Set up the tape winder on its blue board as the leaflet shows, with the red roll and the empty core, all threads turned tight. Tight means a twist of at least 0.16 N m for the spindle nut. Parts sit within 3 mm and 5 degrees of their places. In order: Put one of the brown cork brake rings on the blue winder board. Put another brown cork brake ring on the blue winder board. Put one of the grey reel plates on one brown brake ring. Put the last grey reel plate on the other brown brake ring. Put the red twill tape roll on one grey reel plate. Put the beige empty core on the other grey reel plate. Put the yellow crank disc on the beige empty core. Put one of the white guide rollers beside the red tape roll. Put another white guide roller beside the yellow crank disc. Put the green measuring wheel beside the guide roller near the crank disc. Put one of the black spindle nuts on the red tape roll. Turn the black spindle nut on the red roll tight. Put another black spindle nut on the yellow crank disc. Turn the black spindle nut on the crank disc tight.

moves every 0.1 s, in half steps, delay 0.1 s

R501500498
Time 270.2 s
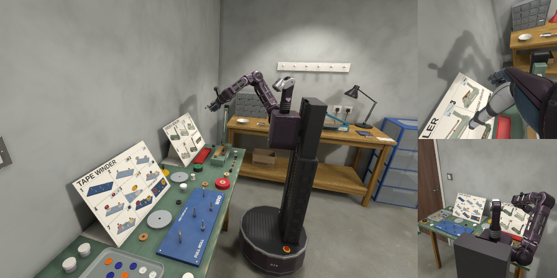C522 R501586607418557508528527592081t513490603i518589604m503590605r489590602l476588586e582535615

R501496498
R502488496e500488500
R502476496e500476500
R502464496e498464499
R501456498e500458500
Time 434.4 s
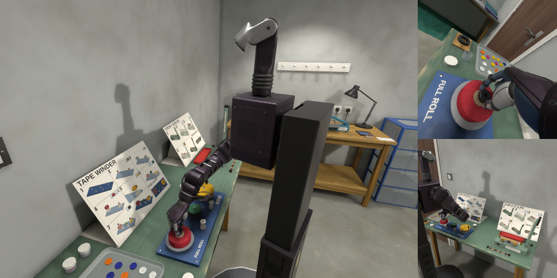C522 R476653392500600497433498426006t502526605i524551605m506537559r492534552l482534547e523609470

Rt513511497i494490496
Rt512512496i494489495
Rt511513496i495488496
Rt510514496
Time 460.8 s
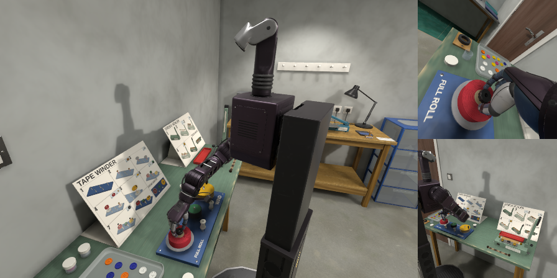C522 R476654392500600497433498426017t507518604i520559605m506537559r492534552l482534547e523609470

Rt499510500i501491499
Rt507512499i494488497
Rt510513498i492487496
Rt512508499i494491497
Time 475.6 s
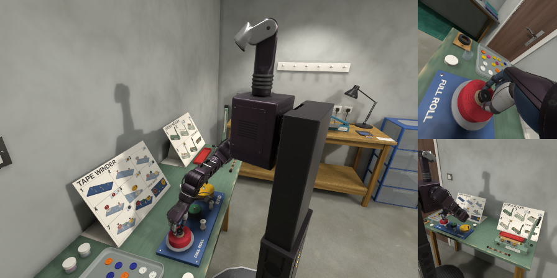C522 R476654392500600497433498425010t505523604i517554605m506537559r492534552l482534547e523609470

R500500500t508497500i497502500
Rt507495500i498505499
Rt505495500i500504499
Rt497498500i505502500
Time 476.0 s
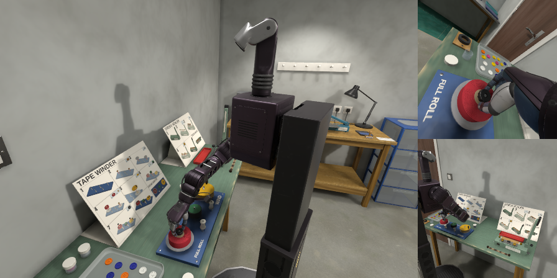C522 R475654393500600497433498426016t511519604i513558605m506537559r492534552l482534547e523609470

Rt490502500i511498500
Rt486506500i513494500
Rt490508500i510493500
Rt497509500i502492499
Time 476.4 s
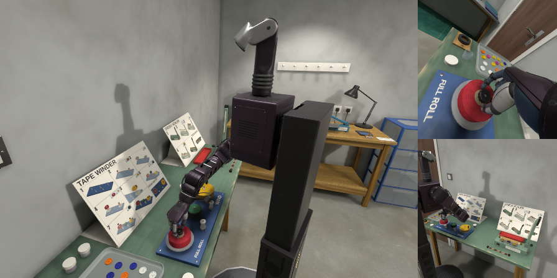C522 R476654392500600497433498426013t500521604i525556605m506537559r492534552l482534547e523609470

Rt506512499i495489498
Rt510513498i492487496
Rt512508499i494490497
hold
Ri495491497
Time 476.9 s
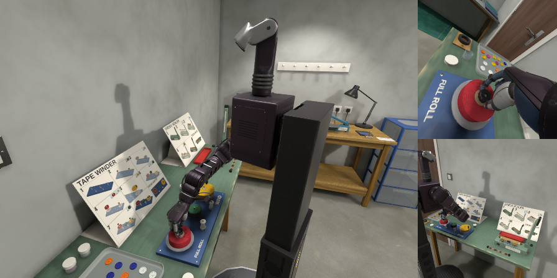C522 R476654392500600497433498426004t500527604i524550605m506537559r492534552l482534547e523609470

Rt512508498i494491496
Rt513509498
Ri494490496
Rt514510498i494490496
Rt515510497
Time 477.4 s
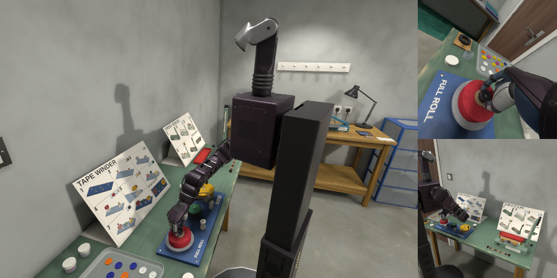C522 R476654392500600497433498425006t500526603i521552605m506537559r492534552l482534547e523609470

Ri496489496
Rt508497501i498502500
Rt507494501i499505500
Rt506493501i500505500
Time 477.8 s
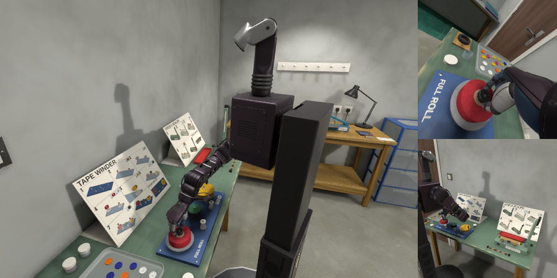C522 R475654393500600497433498425009t503524603i515555605m506537559r492534552l482534547e523609470

Rt501497500i504502499
Rt494500500i508499500
Rt490504500i511496500
Rt490506500i510494500
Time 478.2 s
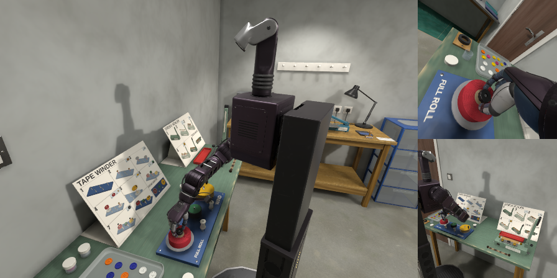C522 R476654392500600497433498426017t507519604i519559605m506537559r492534552l482534547e523609470

Rt495508500i504493499
Rt503511500i497490499
Rt509513499i492487497
Rt512509499
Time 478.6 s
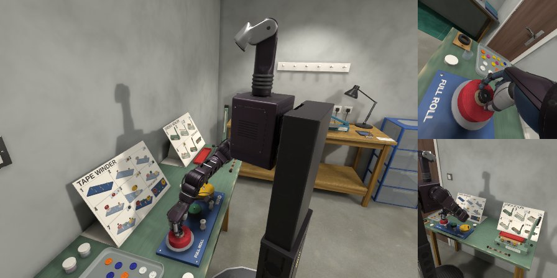C522 R476654393500600497433498426005t499526604i527551605m506537559r492534552l482534547e523609470

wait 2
Rt511508499i495491496
hold
Rt511509499i494491496
Rt512509498
hold
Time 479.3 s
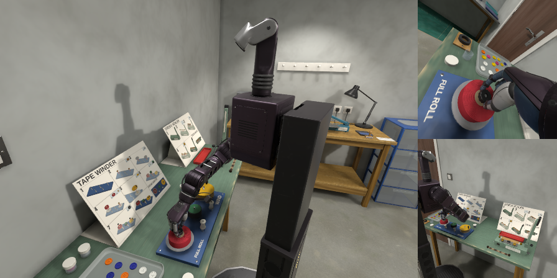C522 R476654392500600497433498425005t500526604i522551605m506537559r492534552l482534547e523609470

Ri496490496
Rt510511498i496489496
Rt508506499i498494497
Rt505498500i501502499
Rt504494501i502506500
Rt505494501i500506500
Rt506495501i496504500
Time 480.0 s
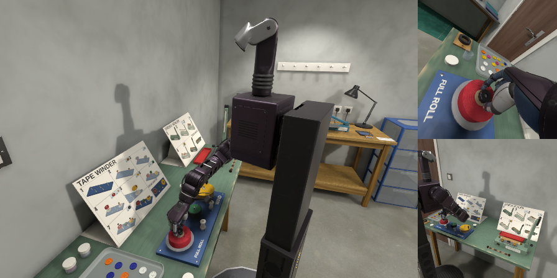C522 R475654393500600497433498426012t503522604i522556605m506537559r492534552l482534547e523609470

Rt508496500i493503500
Rt508498500i492502500
Rt499500500i501500500
Rt501500500i499501500m500499502r500500502l500500501
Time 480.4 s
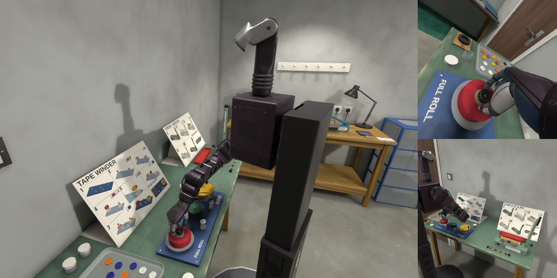C522 R476654393500600497433498426018t510518604i515560605m506537559r492534552l482534547e523609470

Rt502500500i498501500m500499504l500499503
Rt504501500i496503500r500499503
Rt502505500i498498500
Rt500504500
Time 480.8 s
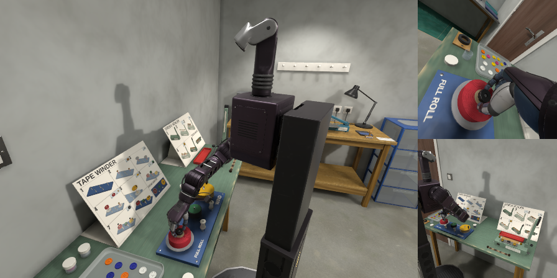C522 R476654393500600497433498426018t512518604i513561605m506536562r492534554l482533549e523609470

Rt500504500
Rt500498500i500497500
Rt500498500
Ri500497500
Rt501508499i501495499
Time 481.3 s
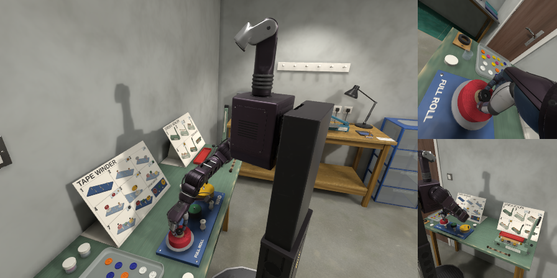C522 R476654392500600497433498426015t512519604i513557605m506536563r492533555l482533550e523609470

Rt502521494i502482494m500500498r500500498l501500498
Rt503532487i504472487m500500497
Rt503533486i505470486r500500497
R501500498500510500500t503532486i506469485m500500497l500500498
R498500499500524500500m500500497r500500498
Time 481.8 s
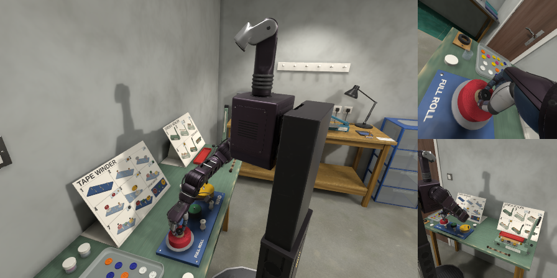C522 R476654393500600497433498426010t513523604i514555605m506536560r492533553l483533548e523610470

R498500499500536500500t503528488i504473488r500500498l500500498
R497500501500540500500t504525491i503478491m500500497r500500498l500500498
R500500500500532500500t503517495i502486495r499500498
Rt506517495m500500497r499500498l500501498
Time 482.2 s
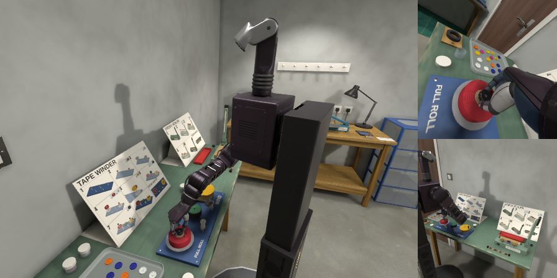C522 R476654392500600497419498441010t510523604i513555604m506536557r492533551l482533546e528614466

Rt507520494i503482494r500501498
Rt508524492i504478492m500501498l500501498
Rt507527490i504476490r500501499
Rt508530487i504473487r500501499l500501499
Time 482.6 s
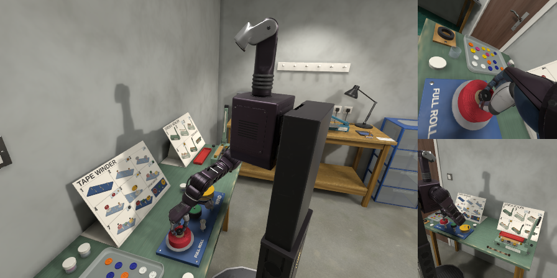C522 R476654392499600497415498447011t510523604i514555605m506537554r492534548l482534544e530615464

Rt508531486i502471486
R501502498r500501499
R501502498t509532485i505470485
Rr499501499
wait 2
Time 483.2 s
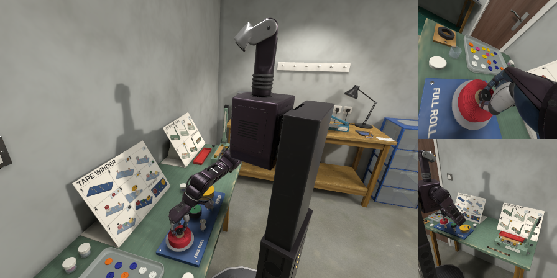C522 R476654392499600497415498447010t510523604i514555605m506537553r491536547l482535543e530615464

R501502498500502500500
R501502498500510500500
R501502498501518498500
R501502498501524498500t511532485
R501502498500522500500
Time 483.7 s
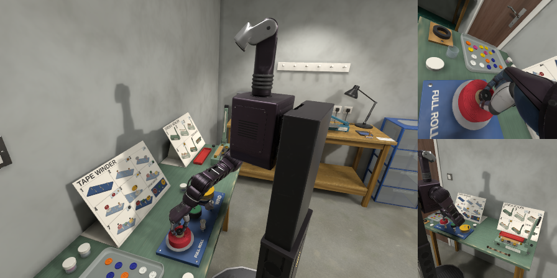C522 R476654392500600497412498453010t509523604i514555605m506537553r491536547l482535543e531616463

R500500500500514500500i505471486
hold
hold
Rt510524492i503479492
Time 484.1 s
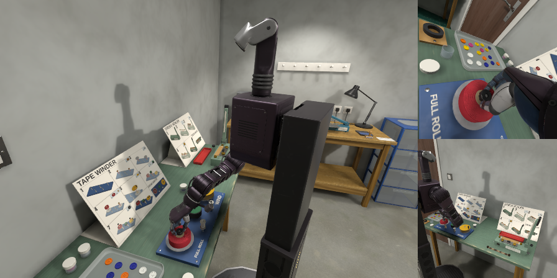C522 R476654392499600497408498460010t508524604i513555605m506537553r491536547l482535543e533617460

Rt503507499i501493499
Rt500499500i500501500
Rt500497500i500503500
Rt501494500i500505500
Rt504488500i500511500m500499504r500498502l500500502
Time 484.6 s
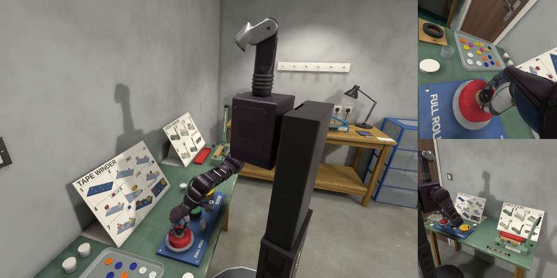C522 R476654392499600497408498461014t507521604i514558605m506537553r491536547l482535543e533617460

Rt504491500i499510500m500499506r500499505l500498504
Rt504495500i499504500m500499506r500499504l501497504
Rm499500505l501498504
Rr500500502l500500503
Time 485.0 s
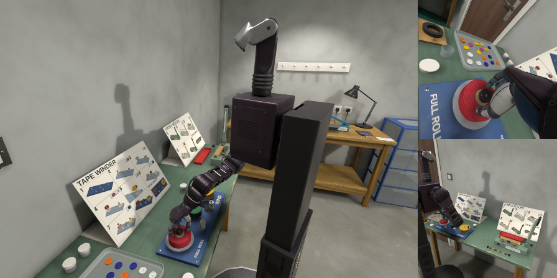C522 R476654392499600497408498461027t511512604i513567605m506536559r491534551l482533547e533617460

R498498499m500501502
R500486500r500500502l500500502
R499472506500502500500m500500501r500500502
R502462525500508500500e494494522
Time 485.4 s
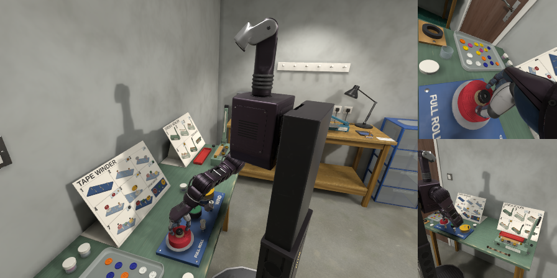C522 R476652392499600497408498461027t512512604i513566605m505537562r491534553l482533549e533617460

R502460549500514500500r500500502
R503468580500520500500
R504476605501526498500
R506482617501530498500e518476590
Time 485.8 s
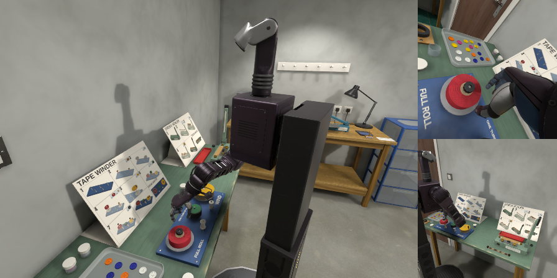C522 R476645404499600497404498471027t512512604i513566605m505536562r491534555l482533550e534616467

R506484617501532498500e488442618
R507484618501532498500e476420628
R512484618501532498500e493422616
R519482617501532498500e516430600
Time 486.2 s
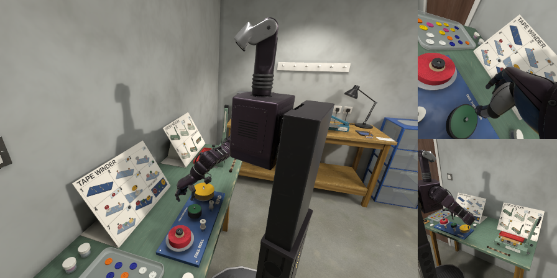C522 R478642428499600497400499492027t512512604i513566605m505536562r491534555l482533550e535607488

R526482611501530498500e537442583
R531482609501530498500e555452572
R537484607501530498500e570460563
R540484609503532499500e580460556
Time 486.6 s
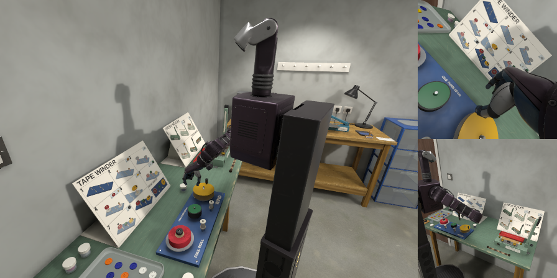C522 R484638450499600497401499513027t512512604i513566605m505536562r491534555l482533550e541595505

R543486608503532499500e585458550
R544490606501532498500e587458540
R544504601501532498500e585462530
R538532590500536500500
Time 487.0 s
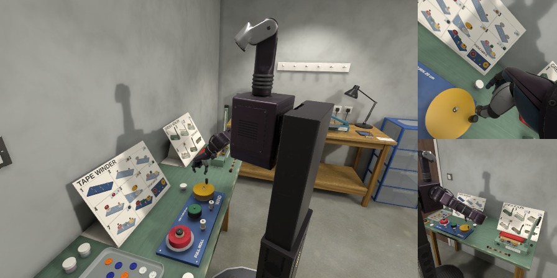C522 R493636472499600498406500535027t512512604i513566605m505536562r491534555l482533550e558587515

R530560573502538501500
R518578546503532499500
R509576519501524498500
R501562503500516500500
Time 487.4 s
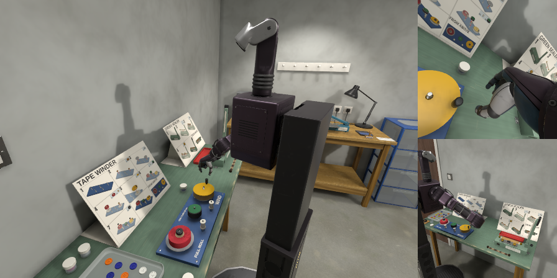C522 R498648485499600498417500555027t512512604i513566605m505536562r491534555l482533550e569587516

R500546500502510501500
R501524498
R501508498
hold
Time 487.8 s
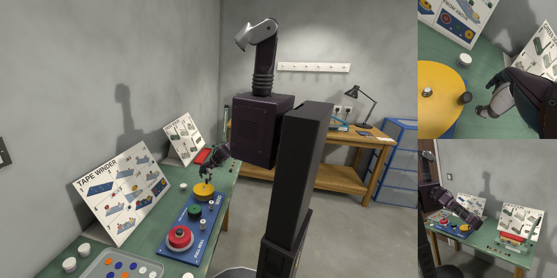C522 R498656486499600499420500560027t512512604i513566605m505536562r491534555l482533550e569592512

hold
hold
hold
R496498498
Re493494506
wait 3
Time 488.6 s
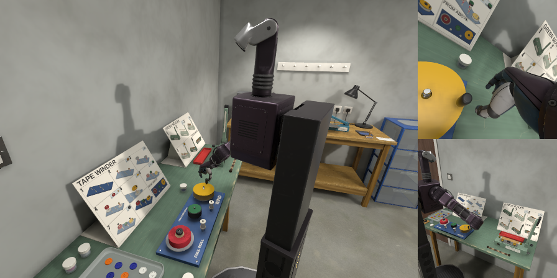C522 R498655486498600499420499560027t512512604i513566605m505536562r491534555l482533550e568591513

B501499500
B506494500
B515484500
B526474500
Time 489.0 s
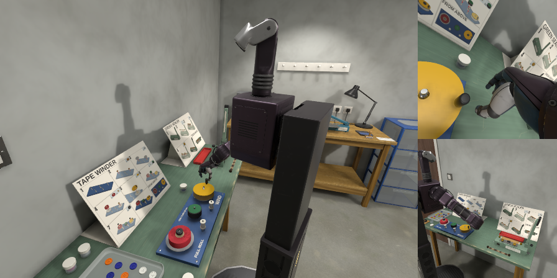C522 R498655487498600499420499560027t512512604i513566605m505536562r491534555l482533550e568591514

B534466500
B538462500
B541459500
B541459499
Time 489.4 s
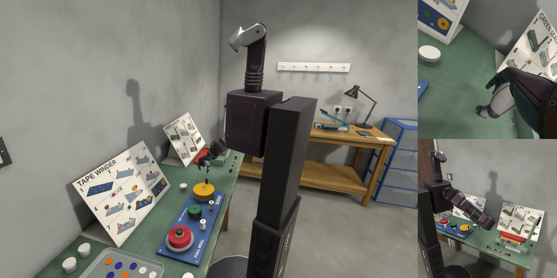C522 R495655510498600499420499560027t512512604i513566605m505536562r491534555l482533550e565591533

B536463499
B530469500
B522478500
B512488500
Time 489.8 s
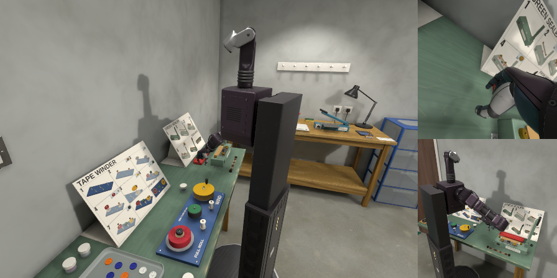C522 R492656532499600499420500560027t512512604i513566605m505536562r491534555l482533550e562591556

hold
hold
hold
hold
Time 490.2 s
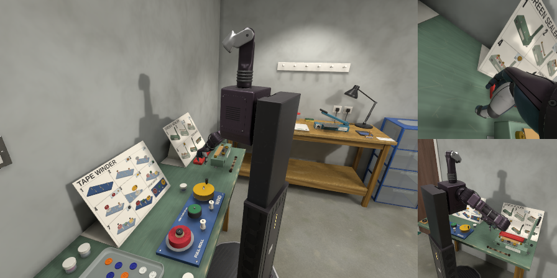C522 R492655532499600499420499560027t512512604i513566605m505536562r491534555l482533550e562592560

hold
hold
hold
hold
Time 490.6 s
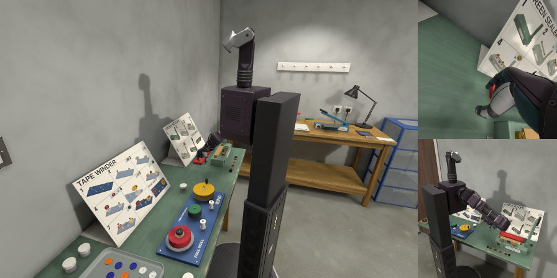C522 R492655533499600499420500560027t512512604i513566605m505536562r491534555l482533550e562591560

R505500518500506500500
R509500542500514500500
R515500568500522500500
R517500583500526500500
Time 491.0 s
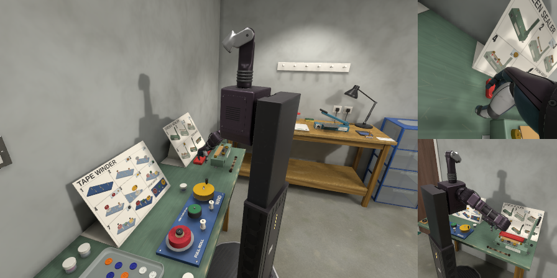C522 R493655539498600499424500565027t512512604i513566605m505536562r491534555l482533550e564590561

R521502598501532498500
R524502606501536498500e524468515
R523500612501536498500
R523500612500536500500
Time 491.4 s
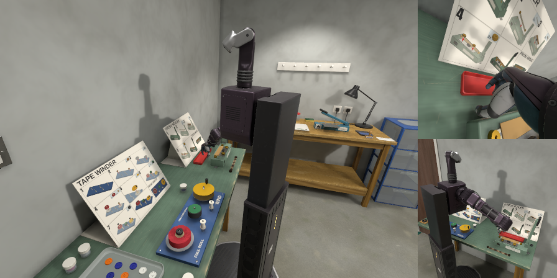C522 R497656559499600499440500580027t512512604i513566605m505536562r491534555l482533550e569585563

R523500612500536500500
R525500613503536499500
R525500613503536499500
R526500611503536499500e492486507
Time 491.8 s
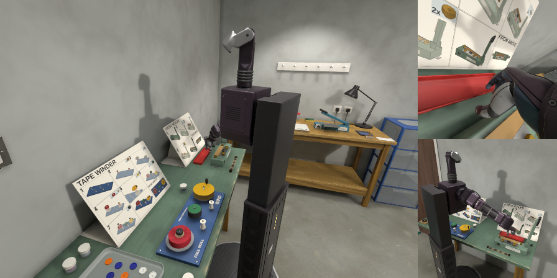C522 R502656581499600499462500592027t512512604i513566605m505536562r491534555l482533550e572581565

R525500613501538498500
R523500612501538498500
R522500609500536500500
R523498608503534499500
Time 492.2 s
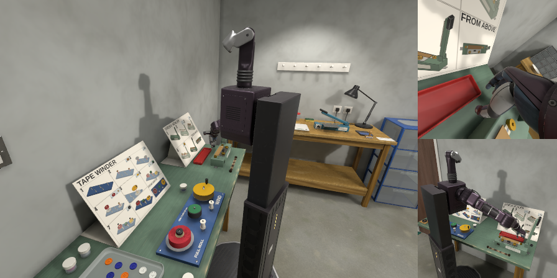C522 R508657604500600499487501599027t512512604i513566605m505536562r491534555l482533550e569579566

R522498596503532499500
R518498581503528499500
R514500561502520501500
R509500544503514499500
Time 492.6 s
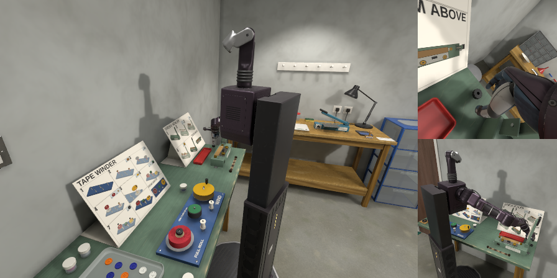C522 R512657623500600499508501600027t512512604i513566605m505536562r491534555l482533550e562580567

R505498522501508498500
hold
hold
hold
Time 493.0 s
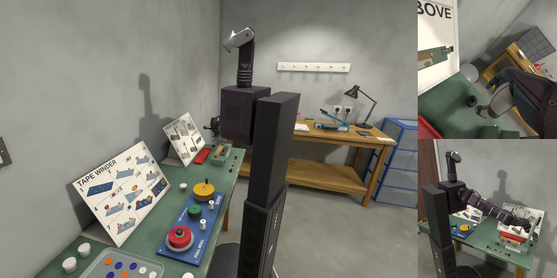C522 R513657628500600499512501599027t512512604i513566605m505536562r491534555l482533550e558581566

R498518495502500501500
R496538494
R496550494
R498548495502498501500
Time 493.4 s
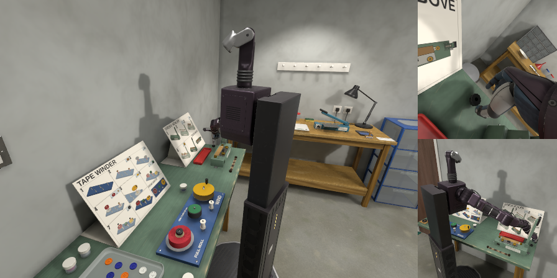C522 R512663627500600500512500599027t512512604i513566605m505536562r491534555l482533550e554585564

R500540496
R502528496
hold
R501502498
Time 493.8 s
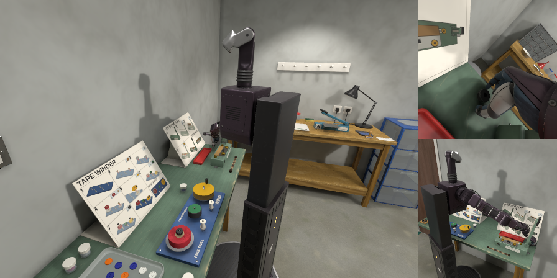C522 R512669627500600500512500599027t512512604i513566605m505536562r491534555l482533550e550588562

R501498498
hold
hold
Rt501505500i500495500
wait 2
Rt500504500i500496500
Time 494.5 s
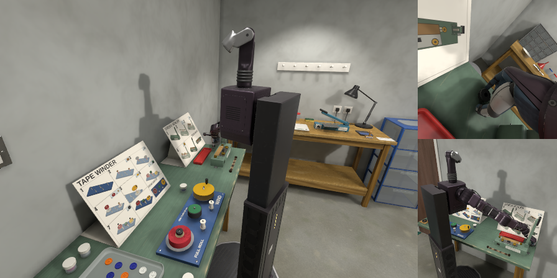C522 R512669627500600501512500599022t513515604i513562605m505536562r491534555l482533550e550589562

Ri500496500
Rt500503500i500496500
Rt500503500i500496500
Rt500503500i500496500
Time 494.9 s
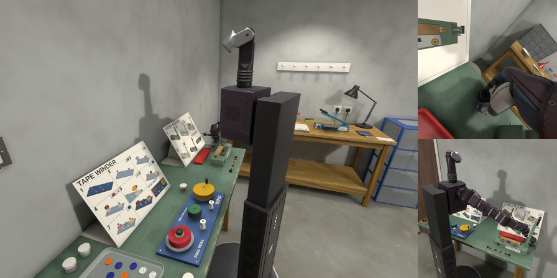C522 R512669627500600501512499599016t513519604i513558605m505536562r491534555l482533550e550589562

Rt500503500i500495500
Rt500501500i500498499
Rt500508498i501491497m500500499r500500499l501500499
Rt501515496i502486495m500500497r500500497l501500498
